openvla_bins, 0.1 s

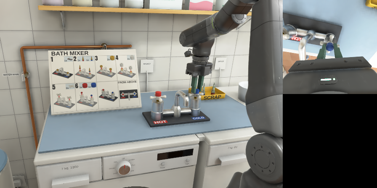R 246 -20 1001, -3 93 36, 85 -16 51, 25. Base. Camera 471, 3 -93 -36

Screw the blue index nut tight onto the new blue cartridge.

128 128 128 128 128 128 102 128 128 128
